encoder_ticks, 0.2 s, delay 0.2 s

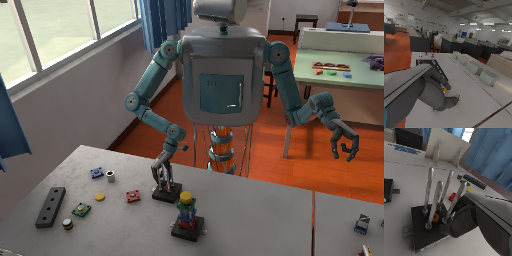R joints 28 38 -63 107 -4 -86 127, 447 -219 841, 31 20 -93, 54 -84 0, 9, tips 15 30 125, 15 64 125, 6 43 74. L joints 15 20 20 122 3 -79 79, 513 447 1098, 76 -20 -62, -26 -97 0, 11, tips 15 -28 124, 15 -66 125, 6 -44 74. Torso joints 393. Base. Camera 1396 92 1770, -82 -15 -55, -16 99 -4
2363,2476,1332,3261,1998,1073,3491,9,15,30,125,15,64,125,6,43,74,2213,2270,2270,3436,2078,1151,2949,11,15,-28,124,15,-66,125,6,-44,74,393,0,0,2048

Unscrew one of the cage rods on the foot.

2363,2476,1332,3261,1998,1073,3492,0,17,54,117,19,43,118,6,43,72,2213,2270,2270,3436,2078,1151,2949,12,15,-28,124,15,-66,125,7,-44,74,393,0,0,2048
